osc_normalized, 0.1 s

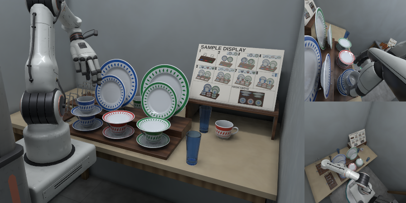R 485 127 1009, 3 -5 -100, -56 -83 3, 99, tips 21 6 177, 34 127 178, 9 127 178, -14 58 93, -31 56 85. Base. Camera -529 -669 1367, 85 39 -35, 42 -91 1

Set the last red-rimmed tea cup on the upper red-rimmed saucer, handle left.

[0.000, 0.000, 0.000, 0.000, 0.000, 0.000, -0.46, 0.000, 0.000, 0.000, 0.000, 0.000, 0.000, 0.000, 0.000, 0.000, 0.000, 0.000, 0.000, 0.000, 0.000, 0.000, 0.077, 0.001, 0.001]
